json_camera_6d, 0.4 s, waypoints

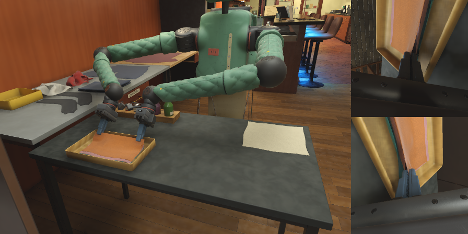R -343 71 1066, -23 92 -32, -29 -38 -88, 2. L -154 93 994, -23 92 -32, 30 38 88, 2. Base. Camera 525, -5 -91 -41
{"right": {"position": [-0.343, 0.071, 1.066], "rotation": [0.930, 0.106, -0.352, -0.290, -0.376, -0.880], "gripper": 0.002}, "left": {"position": [-0.154, 0.093, 0.994], "rotation": [-0.928, -0.104, 0.358, 0.296, 0.377, 0.877], "gripper": 0.002}, "base": [0.000, 0.000, 0.000]}

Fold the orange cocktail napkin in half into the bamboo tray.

{"right": {"position": [-0.341, 0.068, 1.071], "rotation": [0.930, 0.106, -0.352, -0.290, -0.378, -0.879], "gripper": 0.015}, "left": {"position": [-0.151, 0.091, 0.999], "rotation": [-0.928, -0.110, 0.355, 0.291, 0.380, 0.878], "gripper": 0.015}, "base": [0.000, 0.000, 0.000]}
